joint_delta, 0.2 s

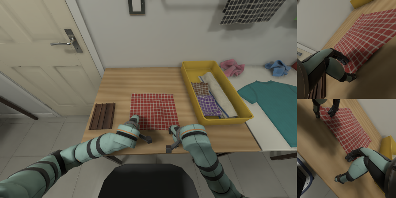R joints 4 13 -31 141 53 -141 81, 293 -120 21, -22 -3 -97, 96 14 -23, 58, tips 13 5 105, 18 75 105, 4 74 105. L joints 28 26 -56 129 39 -126 111, 362 60 15, 6 0 -100, -100 0 -6, 39, tips 13 -13 104, 18 -64 105, 3 -65 105. Torso joints 235. Base. Head 0 46. Camera 141 0 551, 59 0 -80, 0 -100 0

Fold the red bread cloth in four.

Rt500500500i500499500m500500500 L499501496497495506500495t500498500i500502500m500501500 B500500500
